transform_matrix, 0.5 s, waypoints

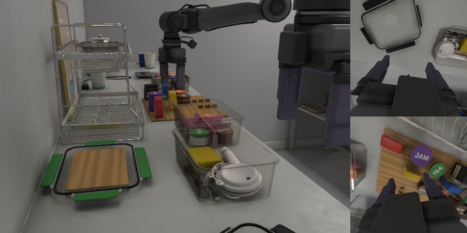R 446 -345 110, 0 0 -100, 50 -86 0, 72. L 419 409 197, 0 0 -100, 0 -100 0, 94. Base. Camera 674 758 324, -20 -93 -29, -98 21 0
right matrix: 0.863 0.505 -0.004 0.446 0.505 -0.863 -0.002 -0.345 -0.004 0.000 -1.000 0.110; gripper: 0.072
left matrix: 1.000 0.000 0.001 0.419 0.000 -1.000 0.000 0.409 0.001 0.000 -1.000 0.197; gripper: 0.094
base: 0.000 0.000 0.000

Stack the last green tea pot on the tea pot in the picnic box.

right matrix: 0.721 0.693 -0.005 0.472 0.693 -0.721 0.002 -0.441 -0.002 -0.005 -1.000 0.109
left matrix: 1.000 0.000 0.000 0.419 0.000 -1.000 0.000 0.409 0.000 0.000 -1.000 0.197
